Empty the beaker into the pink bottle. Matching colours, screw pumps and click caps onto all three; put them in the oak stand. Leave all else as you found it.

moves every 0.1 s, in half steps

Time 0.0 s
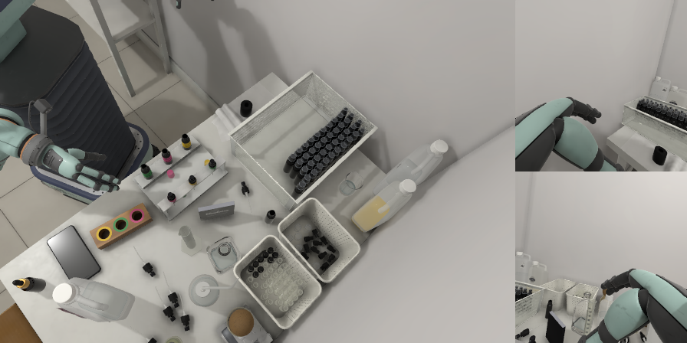C566 R440663322572568515553461425081t513490603i518589604m503590605e344696335 L474672459534558426407512466081t513510603i518411604m503411605e384674529

R497498500 L497496500
B502501497
B506502488
B512503475
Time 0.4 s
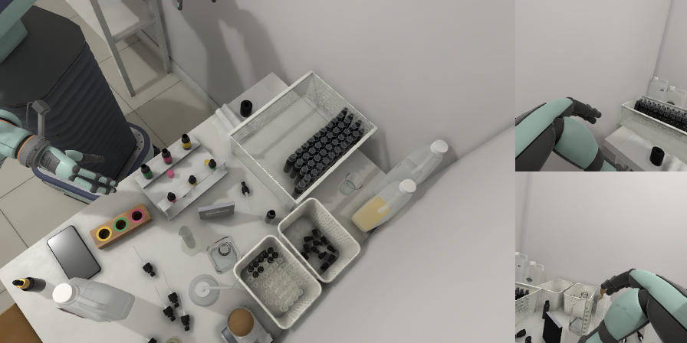C566 R439662319572568513551460424081t513490603i518589604m503590605e344696335 L476671456533558425406512468081t513510603i518411604m503411605e387674529

B517505463
B523506452
B528507443
B531508435
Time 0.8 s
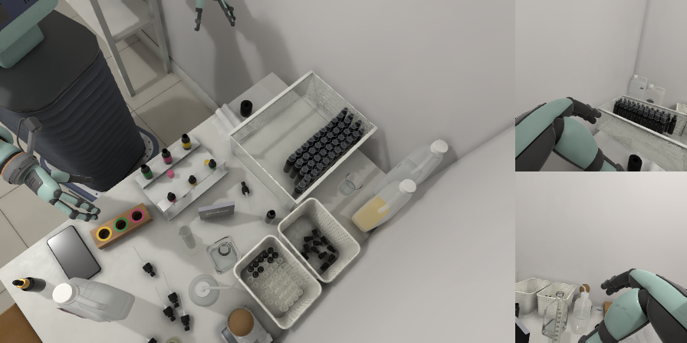C566 R433663305573568502539460417081t513490603i518589604m503590605e342696335 L491672434521558421402512483081t513510603i518411604m503411605e411674521

B533509430
B536509426
B537508424
B536508424
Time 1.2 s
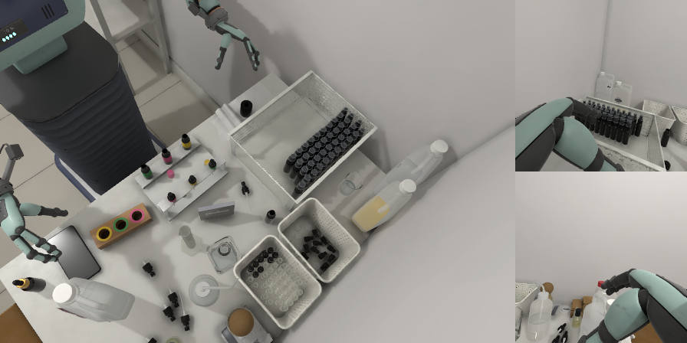C566 R421663285572568485519460410081t513490603i518589604m503590605e339696335 L507672398502558419401512506081t513510603i518411604m503411605e448674501

B535509427
B533508433
B529507439
B525507447
